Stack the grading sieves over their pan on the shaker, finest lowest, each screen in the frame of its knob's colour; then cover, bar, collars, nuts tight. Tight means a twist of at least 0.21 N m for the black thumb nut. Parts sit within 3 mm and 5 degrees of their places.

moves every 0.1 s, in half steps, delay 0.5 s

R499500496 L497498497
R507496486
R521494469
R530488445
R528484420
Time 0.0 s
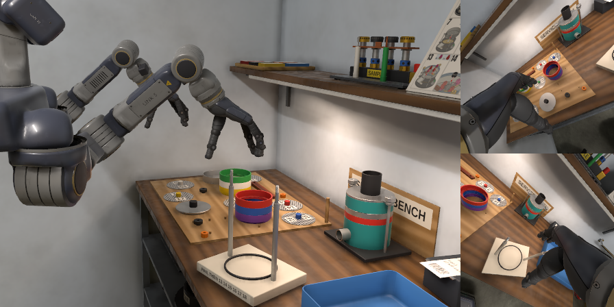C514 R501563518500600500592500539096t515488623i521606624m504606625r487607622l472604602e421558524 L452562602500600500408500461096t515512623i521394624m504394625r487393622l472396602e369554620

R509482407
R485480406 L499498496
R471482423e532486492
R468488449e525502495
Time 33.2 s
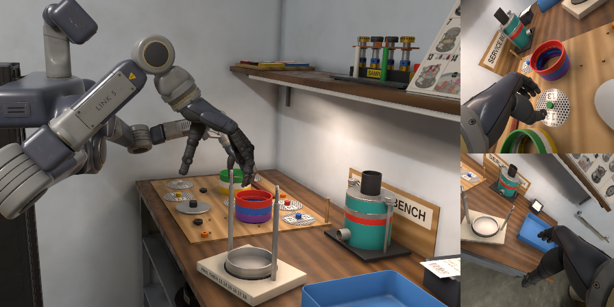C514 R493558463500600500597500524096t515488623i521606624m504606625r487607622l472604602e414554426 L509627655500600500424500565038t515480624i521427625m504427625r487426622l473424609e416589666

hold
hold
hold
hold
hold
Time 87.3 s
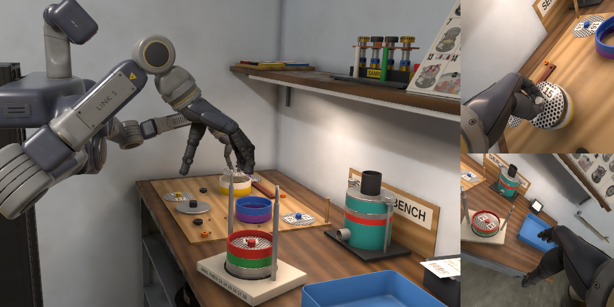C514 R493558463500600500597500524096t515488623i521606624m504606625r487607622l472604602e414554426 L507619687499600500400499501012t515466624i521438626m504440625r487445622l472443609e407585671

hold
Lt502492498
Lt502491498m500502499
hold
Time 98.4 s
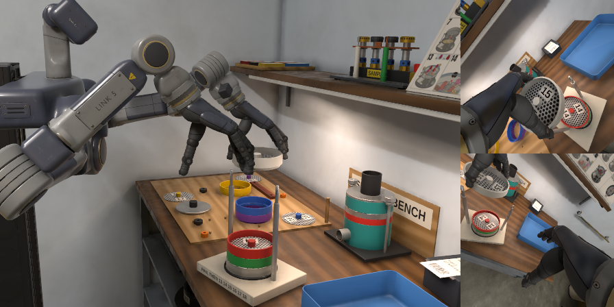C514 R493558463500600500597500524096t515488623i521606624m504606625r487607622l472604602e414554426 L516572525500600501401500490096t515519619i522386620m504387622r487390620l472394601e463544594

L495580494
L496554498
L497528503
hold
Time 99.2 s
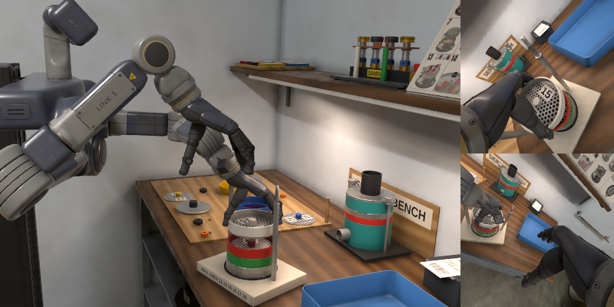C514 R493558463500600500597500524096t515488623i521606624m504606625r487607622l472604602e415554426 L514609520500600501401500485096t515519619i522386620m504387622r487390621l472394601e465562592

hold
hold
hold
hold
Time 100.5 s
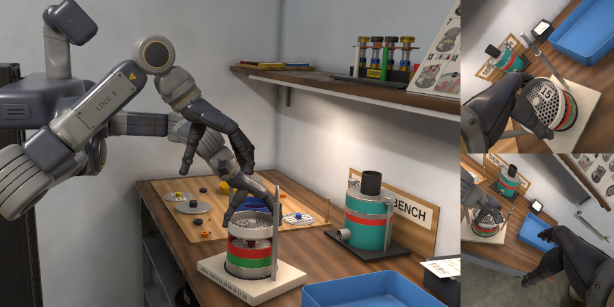C514 R493558463500600500597500524096t515488623i521606624m504606625r487607622l472604602e415554426 L514609521500600500401500484096t515520619i522387620m504387622r487391621l472394601e465562593

L497512503512500498500
L497512503510500500500
L497514503
L497514500502500499500
L497510497
L497506497
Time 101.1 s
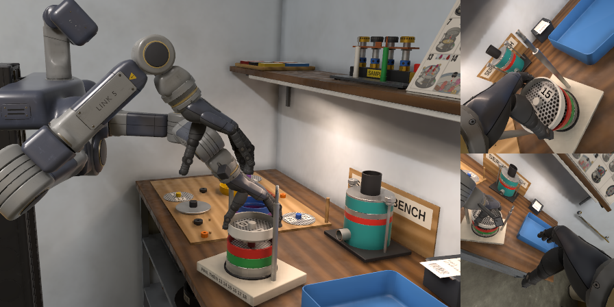C514 R493558463500600500597500524096t515488623i521606624m504606625r487607622l472604602e415554426 L514611521501600506401501484096t515520619i522387620m504387622r487391621l472394601e464563590

L497504500492500499500t496478505r502513503
L497504505483500498500e504508530
L497502505487500497500
L497500503
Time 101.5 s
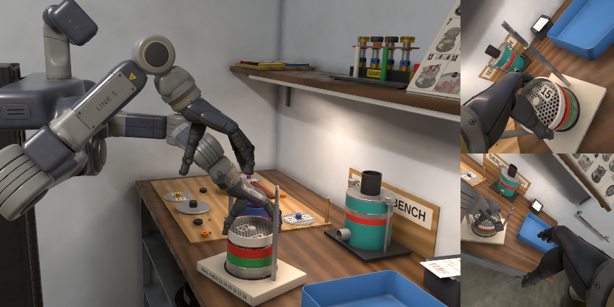C514 R493558463500600500597500524096t515488623i521606624m504606625r487607622l472604602e415554426 L514614521501600508401502484096t515520619i522387620m504387622r487391621l472394601e464564589

L497502500
L497502500
hold
hold
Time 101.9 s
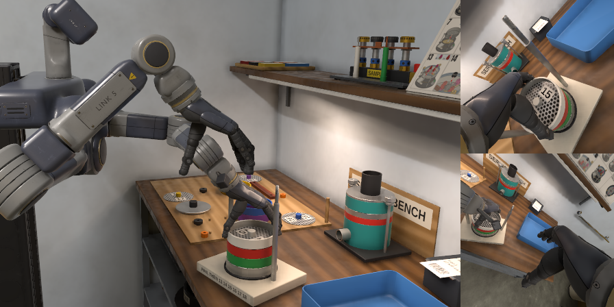C514 R493558463500600500597500524096t515488623i521606624m504606625r487607622l472604602e414554426 L514615521502600501401502484096t515520619i522387620m504388622r487391621l472394601e464565592

Lt499481505i498515505m500508502r502508502
Lt499494502i499505502m500503501r501503501
Lt500501500i500499500m500499500r500499500l500499499
L498496501t499502498i500499498m500498498r500498499l500498498
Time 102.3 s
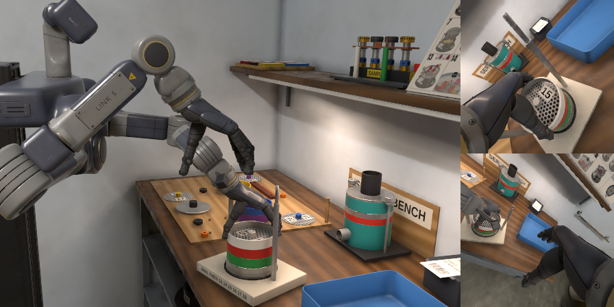C514 R493558463500600500597500524096t515488623i521606624m504606625r487607622l472604602e414554426 L514616521502600500401502484096t515520619i522387620m504388622r487391621l472394601e465566593

L498480501500500500500t499503498i500498498m500497497r500497498l500496497
L498462501t499503497i500497497m500496496r500497497l500495497
L496452501498500501500t499508495i500492495m500491494r500489492l500490492
L496454501500500503500t499506496i500494496m500493495l500491493e500474497
L498470501t501504497r500492494l500495495
L498488501t501500499i499499499l499496496
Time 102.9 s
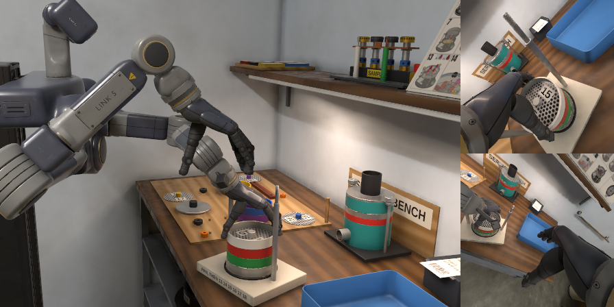C514 R493558463500600500597500524096t515488623i521606624m504606625r487607622l472604602e414554426 L514615521501600500401502484096t515523617i522384618m504385620r487388619l472392599e465565593

Lt501500500
hold
hold
L499474508500502500500t500494504i500509507m500508506r501508506l501507507
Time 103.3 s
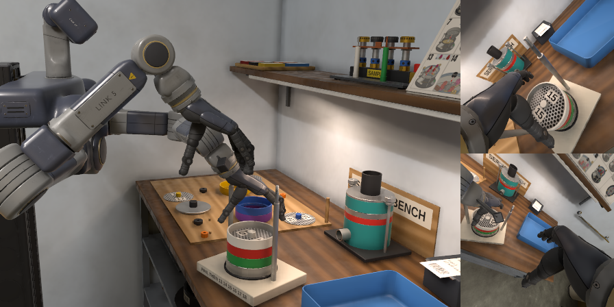C514 R493558463500600500597500524096t515488623i521606624m504606625r487607622l472604602e414554426 L514606521500600500401500484096t514530613i522377613m504377614r487377612l472383592e465560592

L503448513500504500500t500488507i500513508m500512508r501512508l501510509
L507424521500504500500i500514509m500512508r500512508l501511509
L508408525500504500500i500513507m500512506r500512506l500511508e499450514
L509400526499506498500i500513504m500512503r500511504l500512507
L510400531500506500500t500496502i500513502m500512501r500511502l500510505
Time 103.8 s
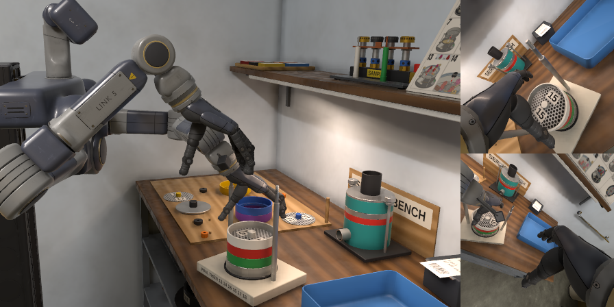C514 R493558463500600500597500524096t515488623i521606624m504606625r487607622l472604602e414554426 L514605521500600501401500485096t515530613i521377613m504377614r487376611l471380590e465559593

L515410540500508500500t500494503i500511500m500512500r500512500l500508504
L522426552500510500500t500489504i500512500m500513501r500511500l500501501
L531458573500510500500t500489503i500512500m500513501r500512500l500504502e498482554
L537490589500512500500t500491501i500513500m500512500r500512500l500510503e497498572
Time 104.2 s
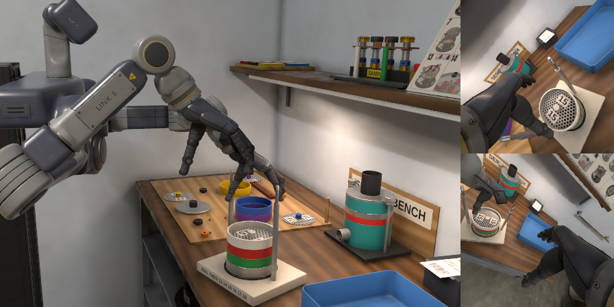C514 R493558463500600500597500524096t515488623i521606624m504606625r487607622l472604602e414554426 L516590524500600500401500487096t515518620i521392623m504391624r487390620l472394601e465553595

L538514593500512500500t500490500i500512500m500512500r500512500l500511502
L538530590500508500500t500489500i500505500m500511500r500512500l500512501
L537538586500506500500t500488500i500505500m500505500r500505500l500510500
L536544584499504498500t500488500m500504500r500505500l500504500
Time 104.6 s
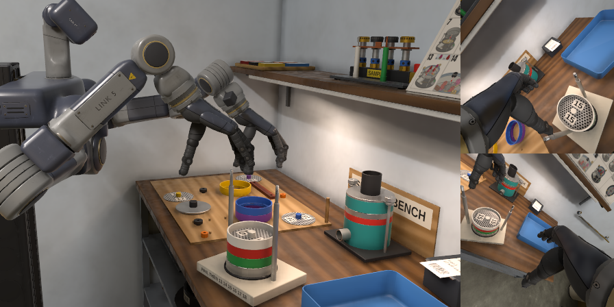C514 R493558463500600500597500524096t515488623i521606624m504606625r487607622l472604602e414554426 L521570535500600500400500495084t515509624i521411625m504409625r488407622l472404607e464543605

L536546584499502498500t500489500l500503500e489532553
L534546586t500499500m500501500e488530546
L536546587500498500500t500492499i500505499m500503499e486526543
L537546586t500497500i501500500m500500499
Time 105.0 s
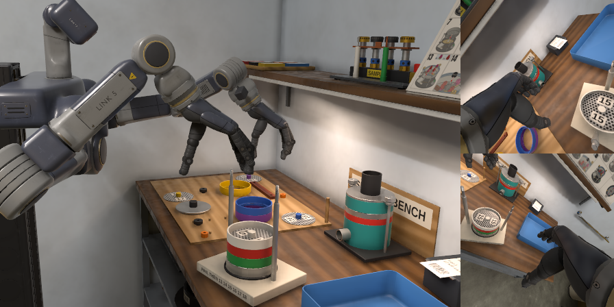C514 R493558463500600500597500524096t515488623i521606624m504606625r487607622l472604602e414554426 L529573553500600500400500501059t515497624i521424625m504423626r488421622l472417609e463547617

L536546584500496500500t500495500i500499500m500499500
L535546583500492500500t500492499i500503500m500501500
L536544584502490499500t500498500i500499500m500500501
L536546584502488499500
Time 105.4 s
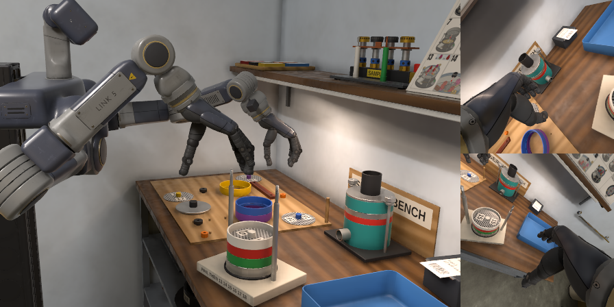C514 R493558463500600500597500524096t515488623i521606624m504606625r487607622l472604602e414554426 L538584574500600500400500503044t515486625i521427625m504427625r488426622l472423609e459556632

L536546584499486498500m500499500
L533550581499486498500
L528562572500486500500e499522496
L523574559502488499500e504524492
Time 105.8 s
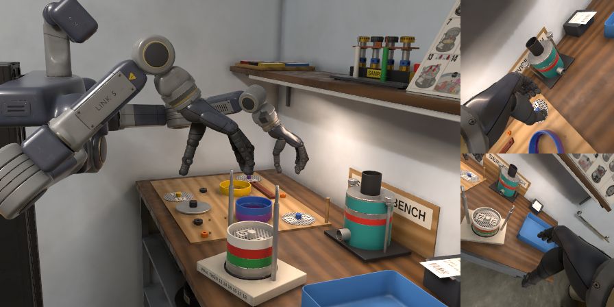C514 R493558463500600500597500524096t515488623i521606624m504606625r487607622l472604602e414554426 L547595592500600500400500499034t515478624i521429625m504428625r488426622l472424609e457562637

L515586537502492499500e500532490
L507590518
L501574507
L497552503
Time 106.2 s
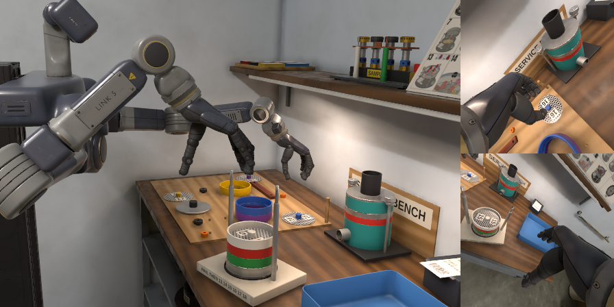C514 R493558463500600500597500524096t515488623i521606624m504606625r487607622l472604602e414554426 L555606611500600500401500489038t515479624i521427625m504427625r488426622l472424609e456567637

L496526501
hold
hold
hold
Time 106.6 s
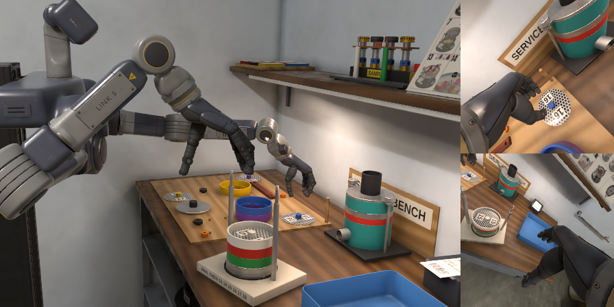C514 R493558463500600500597500524096t515488623i521606624m504606625r487607622l472604602e414554426 L558623617500600500401500484038t515479624i521427625m504427625r488426622l472424609e456573636

hold
L498516501t500497500r500503500l500504500
L498534501t501488498i500505499m500503499
L497540500t500497500i500501500m500501500
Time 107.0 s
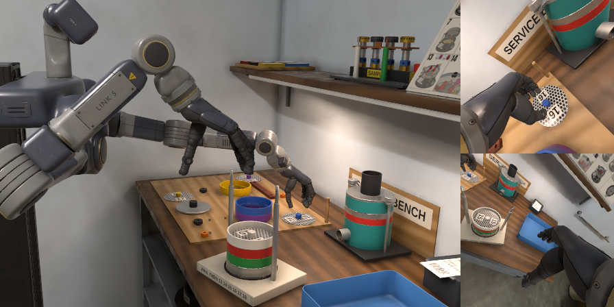C514 R493558463500600500597500524096t515488623i521606624m504606625r487607622l472604602e414554426 L558630618500600500401500484038t515479624i521427625m504427625r488426622l472424609e456576635

L498532501t501489497i500506499m500504499
L498520501t499505501i500500501m500501501
hold
hold
hold
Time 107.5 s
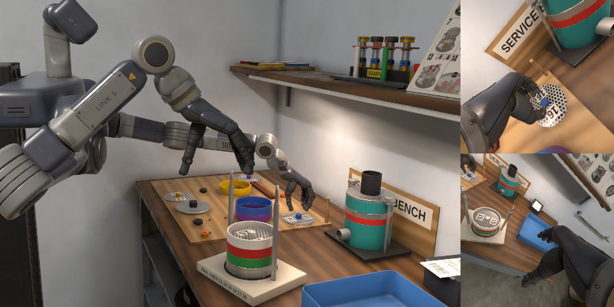C514 R493558463500600500597500524096t515488623i521606624m504606625r487607622l472604602e414554426 L558635618500600500401500484029t516473624i521429625m504428625r488429622l472427609e456579633

hold
Lt500491500i500509500m500509500r500508500l500509500
L497498500499498498500t501496499i500503499m500502499r500506500l500506500
Lt501488497i500507498m500504498r500507500l501506500
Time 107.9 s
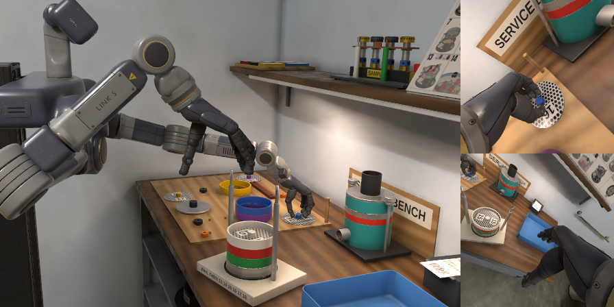C514 R493558463500600500597500524096t515488623i521606624m504606625r487607622l472604602e414554426 L559639618500600500401500484030t515474624i521430625m504429625r488429622l472427609e456580632

Lt500496500i500505500m500505500r500505500l501505500
Lt500500501i500502501m500503501
Lt500506502i500496501m500504501
L497500503t500497499i500502499m500501499r500503500l500502500
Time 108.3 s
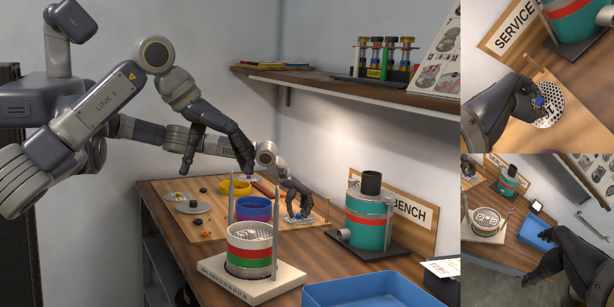C514 R493558463500600500597500524096t515488623i521606624m504606625r487607622l472604602e414554426 L559639618500600500401500483022t515472624i521435625m504434625r488435622l472434610e456580632

Lt501485495i499510497m500504498r500501500l500500499
L496498501t502475491i499515495m500506497l500499500
L496494501t502477492i499513496r500502500l500502500
L497492503t502479492m500506498
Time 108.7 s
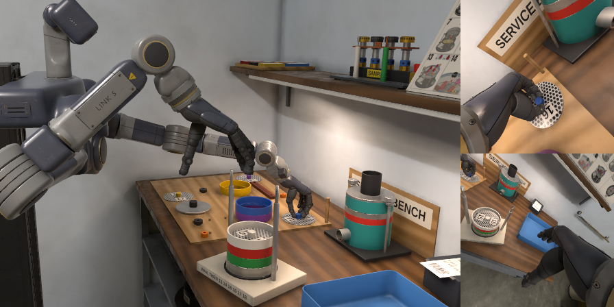C514 R493558463500600500597500524096t515488623i521606624m504606625r487607622l472604602e414554426 L559639617501600500401501483018t515470624i521436626m504438626r488439622l473438610e456580632

L498488501i500514495m501507497
L498476501
L496460501t502481493
L483440501e494472528
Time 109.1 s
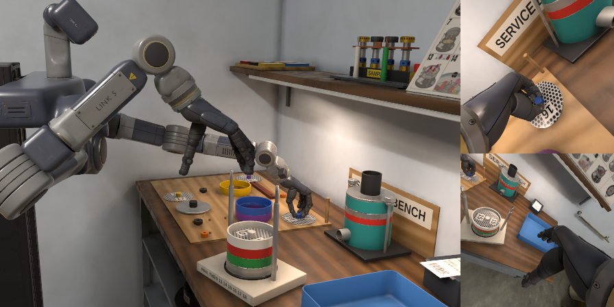C514 R493558463500600500597500524096t515488623i521606624m504606625r487607622l472604602e414554426 L559639618501600500401501483012t515465623i521438625m504439625r488441622l473438609e456581633

L468426503
L444432505t502482493m500507497
L424448505t502483494i498513496
L411470508
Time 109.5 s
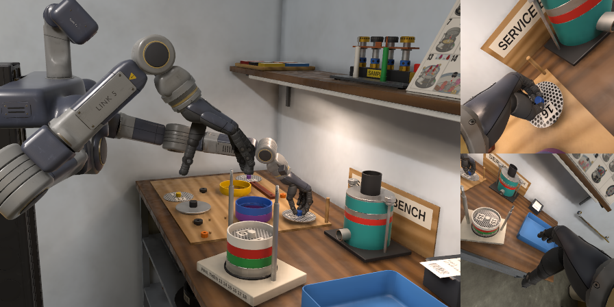C514 R493558463500600500597500524096t515488623i521606624m504606625r487607622l472604602e414554426 L559635618501600500401501483011t515464623i522438625m504438625r488443622l473441609e456580633

L404488506e443510563
L403498505500502503500t501484494i499512496m500506498e442510555
L409500505t501485494i500512496e444514546
L429502504t501485495i500511496m500505498e455510534
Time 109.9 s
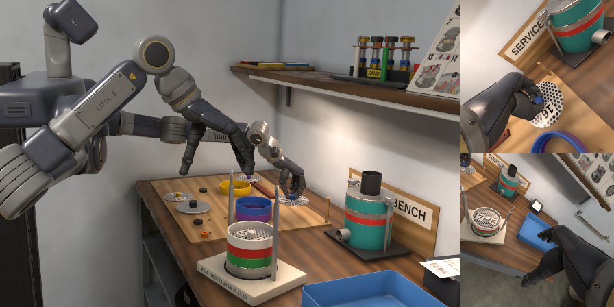C514 R493558463500600500597500524096t515488623i521606624m504606625r487607622l472604602e414554426 L550621618501600500401501483011t515465623i522438625m504439625r488443622l473441609e452575643

L450500502t501486495
L473500502
Lt501485495
hold
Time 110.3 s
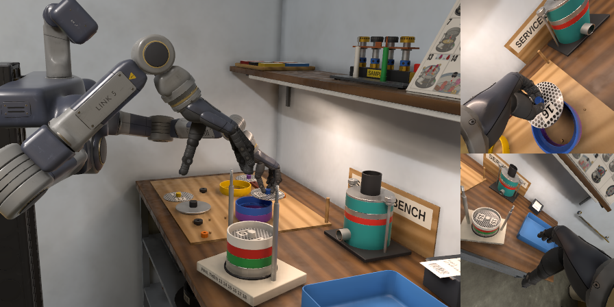C514 R493558463500600500597500524096t515488623i521606624m504606625r487607622l472604602e414554426 L527619619501600501401501484011t515465623i521438625m504439625r488443622l473441609e436577660

Lt501484494i499512496
Lt502482494i499513496m501507498r500502500l500502500
hold
hold
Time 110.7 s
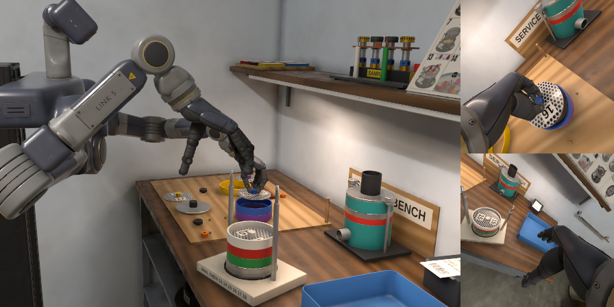C514 R493558463500600500597500524096t515488623i521606624m504606625r487607622l472604602e414554426 L521619620500600500401500484011t515465623i521439625m504439625r488443622l473441609e431578663

Lt501484494i499512496m500506497
Lt501487496i499510497m500505498
Lt501488496
Lt500489496i500509497
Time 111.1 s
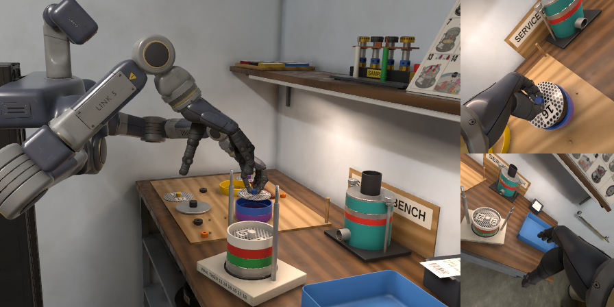C514 R493558463500600500597500524096t515488623i521606624m504606625r487607622l472604602e414554426 L521619620500600500401500484011t515466624i521439625m504439625r488444622l473443609e431578663

Lt500490497m500504498
hold
hold
L497506500504500499500t501488496
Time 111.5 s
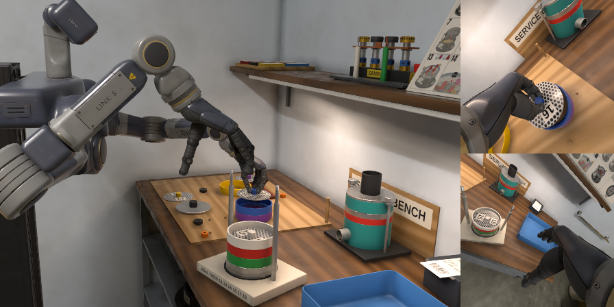C514 R493558463500600500597500524096t515488623i521606624m504606625r487607622l472604602e414554426 L521619620500600500401500484012t515466624i521439626m504440625r488445622l473443609e431578663

L497514500507500499500
L497518500510500500500
L500520500510500500500t501487496
L499520498506500501500i499509497m501504498
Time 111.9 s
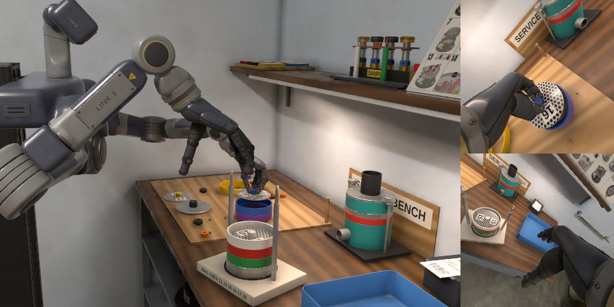C514 R493558463500600500597500524096t515488623i521606624m504606625r487607622l472604602e414554426 L521619620500600500401500484012t515467624i522440625m504440625r488445622l473443609e431578663

L497516500
L499512498
L497510497
L497514497494500499500t501486495m500505498
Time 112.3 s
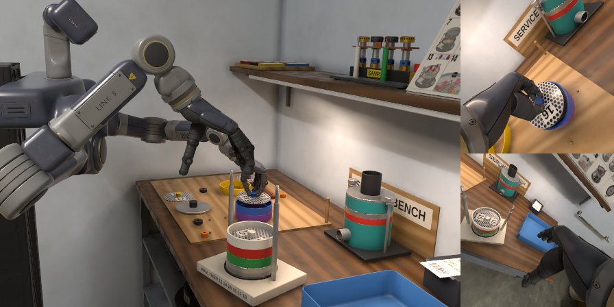C514 R493558463500600500597500524096t515488623i521606624m504606625r487607622l472604602e414554426 L521622620500600506401501484012t515467624i522439625m504440625r488445622l473443609e432579662

L498516501489500499500t501485495
L498518504490500498500
L495516504493500498500i499510496
L497510503496500498500
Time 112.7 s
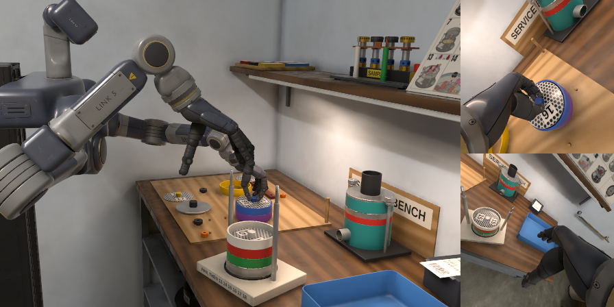C514 R493558463500600500597500524096t515488623i521606624m504606625r487607622l472604602e414554426 L521626619500600508401501484012t515467624i522439625m504440625r488445622l473443609e433580661

hold
hold
Lt502483495i499511497
Lt502483494
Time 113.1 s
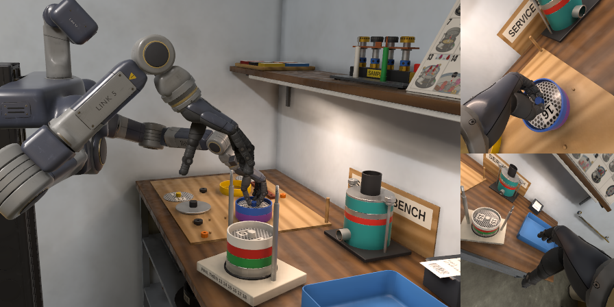C514 R493558463500600500597500524096t515488623i521606624m504606625r487607622l472604602e414554426 L521630619501600502401501484012t515466624i521439625m504440625r488445622l473443609e431584661

Lm501506498
Lt502485495
L497500500t501487496i499510496m500505498
Lt501488496i499510497
Lt501489497i499509497m500504498
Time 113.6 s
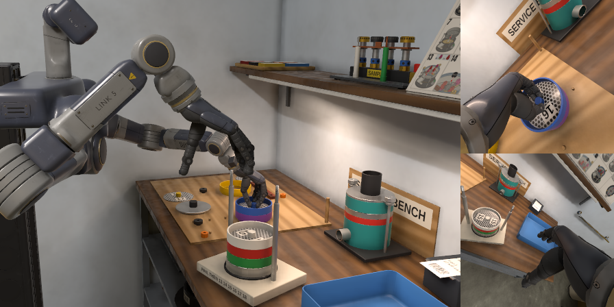C514 R493558463500600500597500524096t515488623i521606624m504606625r487607622l472604602e414554426 L521631619501600500401501484012t515466624i521439625m504440625r488445622l473443609e430585661

hold
Lt501490497i500508497
Lt500495499i500504499m500502500
Lt500499500i500499500m499500500
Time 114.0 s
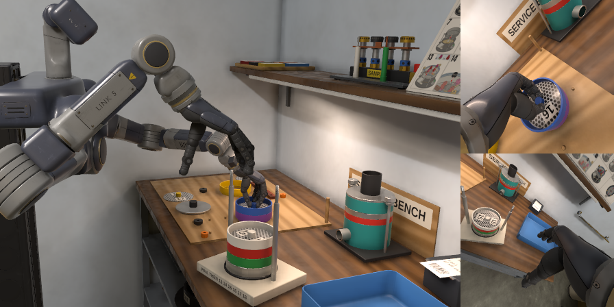C514 R493558463500600500597500524096t515488623i521606624m504606625r487607622l472604602e414554426 L521631619501600500401501484012t515466624i521439625m504440625r488445622l473443609e430585661

Lt500501500i500498500m500498500r500498500l500498500
Lt500502500i500497500m500497500r500497500l500497500
L498492501t500503500i500496500m500496500r500495500l500495500e504488502
L498478501t500508500i500493500m500492500r500488500l501492500
L498466501498500501500t500515500i500486500m500486500r500483500l498481500
L498464501t500514500i500487500m501487500l499483500
L497472500r500489500l500487500
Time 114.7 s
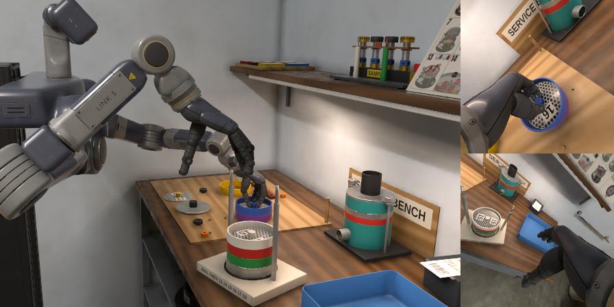C514 R493558463500600500597500524096t515488623i521606624m504606625r487607622l472604602e414554426 L521631619501600500401501484015t515468624i521438625m503439625r488444622l473443609e430585661

L497484500r500493500
Lm500499500
hold
hold
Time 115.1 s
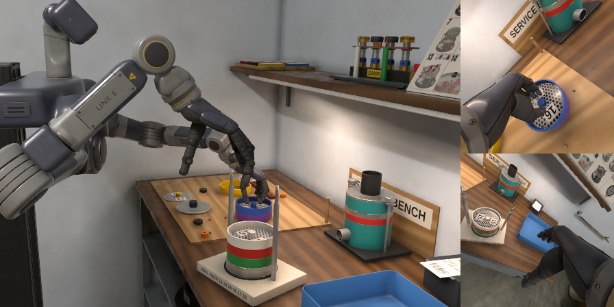C514 R493558463500600500597500524096t515488623i521606624m504606625r487607622l472604602e414554426 L521626619500600500401500484038t515480625i521426626m503426625r488429622l472427610e431581662

hold
Lt500504500i500497500m500496500r500496500l500496500
Lt500512500i500488500m500487500r500488500l500489498
Lt500520500i500480500m500480500r500481500l500484496
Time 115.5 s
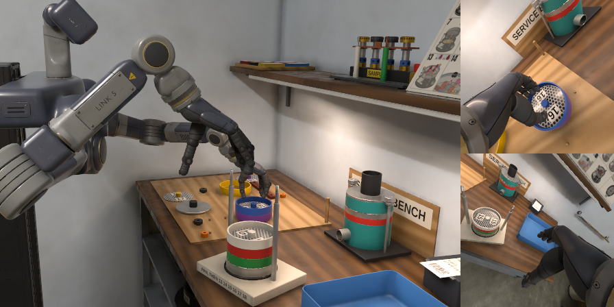C514 R493558463500600500597500524096t515488623i521606624m504606625r487607622l472604602e414554426 L521623619500600500401500484050t515486624i521421625m504421625r488420622l472418610e431581662

Lt500523498i500483499m500477499r500479499l500483493
Lt500523493i500476492m500477495r500477494l500482490
Lt500521490i500479489m500476488r500480491l499479484
Lt500517490m500483490
L498500501t497510494i500490494r500490494
L500512500t500505497i500494497r500494496l500498498
